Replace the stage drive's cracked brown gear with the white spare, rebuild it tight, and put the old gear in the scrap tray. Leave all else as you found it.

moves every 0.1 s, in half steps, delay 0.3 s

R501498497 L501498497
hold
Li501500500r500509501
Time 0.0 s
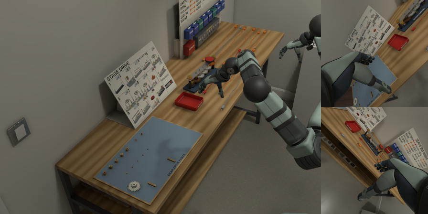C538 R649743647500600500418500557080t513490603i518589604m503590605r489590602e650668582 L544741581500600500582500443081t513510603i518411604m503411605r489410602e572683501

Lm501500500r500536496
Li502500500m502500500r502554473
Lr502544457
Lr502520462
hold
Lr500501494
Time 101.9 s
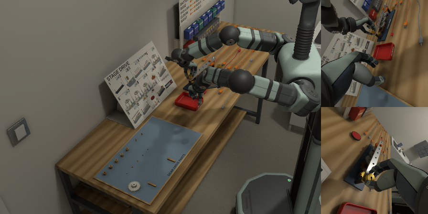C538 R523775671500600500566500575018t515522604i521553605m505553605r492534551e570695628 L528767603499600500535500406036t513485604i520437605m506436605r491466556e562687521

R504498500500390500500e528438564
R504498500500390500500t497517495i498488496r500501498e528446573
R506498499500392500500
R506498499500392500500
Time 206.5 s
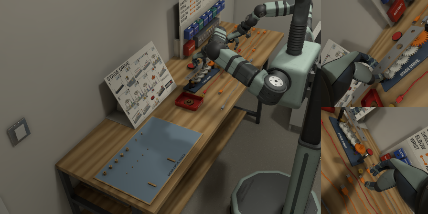C538 R588768725500600499404500529026t512520605i520559605m506558606r492534555e679702711 L538769681500600500580500440024t514479605i520443605m506443605r491464547e550701603

R500498496 L524498573
L524510568e568538559
L515522537
L505520511502500499500
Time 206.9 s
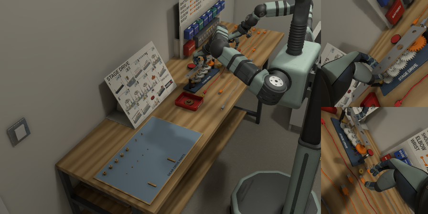C538 R589767724500600499404500527026t512520605i520559605m506558606r492534555e679702711 L540768688500600499579500439024t513479605i520443605m506443605r491464547e554702607

hold
hold
hold
hold
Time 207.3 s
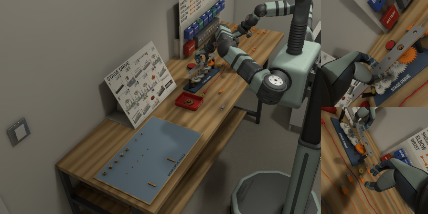C538 R589768725500600499404500527026t512520605i520559605m506558606r492534555e679702711 L543772696500600500579500439024t512479605i520443605m506443605r491464547e564708616

Lt502487497m499507498
hold
hold
hold
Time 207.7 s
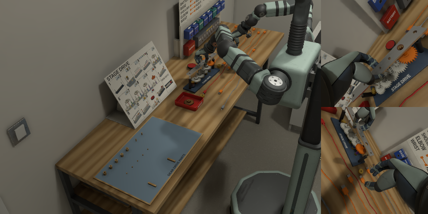C538 R589768725500600499404500527026t512520605i520559605m506558606r492534555e679702711 L543772696500600500579500439024t512479605i520443605m506443605r491464547e563708616

hold
hold
L502504495500502500500
L501510493
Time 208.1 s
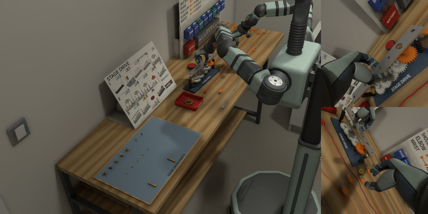C538 R589767724500600499404500527026t512520605i520559605m506558606r492534555e679702711 L543772696500600500579500439024t513479605i520443605m506443605r491464547e563708616

L499512494502502499500
L500510496
L500504496
hold
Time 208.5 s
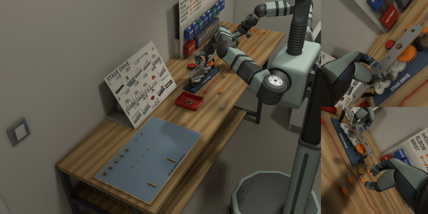C538 R589768725500600499404500527026t512520605i520559605m506558606r492534555e679702711 L543774695500600500578500438024t513479605i520443605m506443605r491464547e563708615

hold
hold
Lt500488497
L499496494
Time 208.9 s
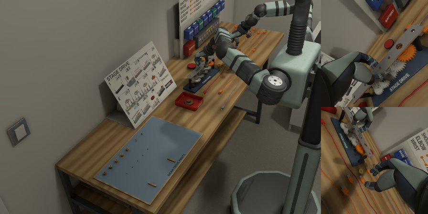C538 R589768725500600499404500527026t512520605i520559605m506558606r492534555e679702711 L543775695500600500578500438024t513479605i520443605m506443605r491464547e562709615

hold
hold
hold
L501500497499500498500
L502502499
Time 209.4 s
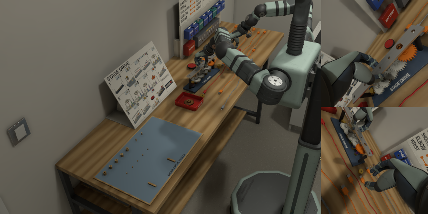C538 R589767725500600499404500527026t512520605i520559605m506558606r492534555e679702711 L543775695500600501578500438024t513479605i520443605m506443605r491464547e561709615

L504504498498500501500
L503506496496500502500
hold
hold
hold
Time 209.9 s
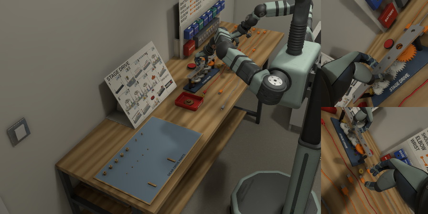C538 R589768725500600499404500527026t512520605i520559605m506558606r492534555e679702711 L543776696501600500578499438024t513479605i520443605m506443605r491464547e562709615

L500504496
L500510496501500502500
hold
hold
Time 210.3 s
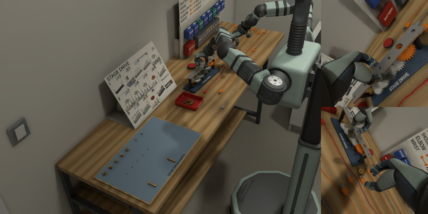C538 R589768725500600499404500527026t512520605i520559605m506558606r492534555e679702711 L543776696500600498578499438024t513479605i520443605m506443605r491464547e563710616

hold
L500504496
L500510496
L502508495
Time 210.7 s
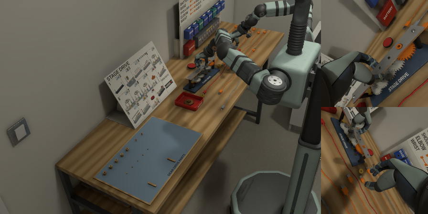C538 R589768725500600499404500527026t512520605i520559605m506558606r492534555e679702711 L543778696500600499578499438024t513479605i520443605m506443605r491464547e563711616

hold
hold
L501498497
hold
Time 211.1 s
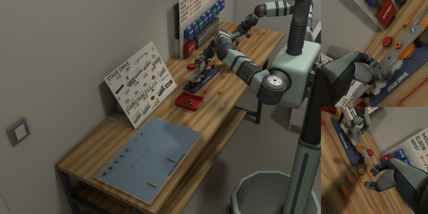C538 R589768725500600499404500527026t512520605i520559605m506558606r492534555e679702711 L543780695500600499578499438024t513479605i520443605m506443605r491464547e563712616

hold
L500498496t499491498i500504499m500505498
Lt500497500i500501500m500502500
Lt500501500i500499500m500499500
hold
